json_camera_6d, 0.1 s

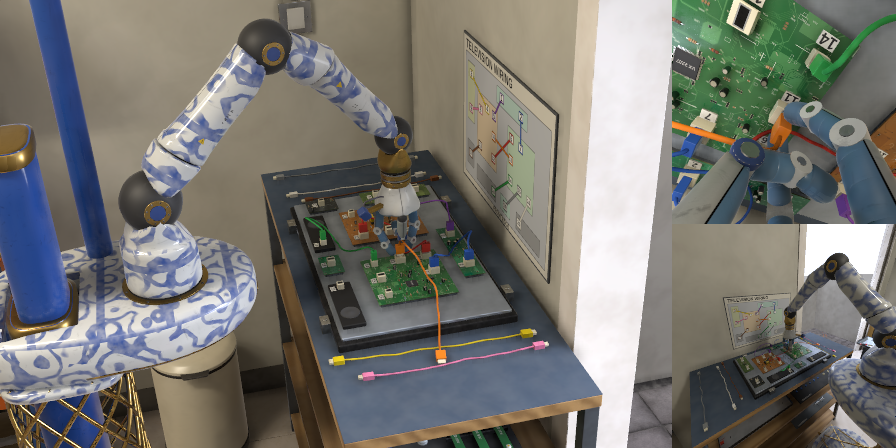R 131 47 1922, 8 87 49, -19 -47 87, 22, tips 0 29 103, 15 0 149, -14 2 148. Base. Camera 1053, -6 -87 -49
{"arm": {"position": [0.131, 0.047, 1.922], "rotation": [-0.979, 0.161, -0.124, -0.186, -0.466, 0.865], "gripper": 0.022, "thumb": [0.000, 0.029, 0.103], "index": [0.015, 0.000, 0.149], "middle": [-0.014, 0.002, 0.148]}, "base": [0.000, 0.000, 0.000]}

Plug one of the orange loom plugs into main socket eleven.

{"arm": {"position": [0.131, 0.049, 1.924], "rotation": [-0.979, 0.160, -0.124, -0.186, -0.467, 0.864], "gripper": 0.003, "thumb": [0.000, 0.017, 0.123], "index": [0.001, 0.000, 0.144], "middle": [0.000, 0.001, 0.143]}, "base": [0.000, 0.000, 0.000]}
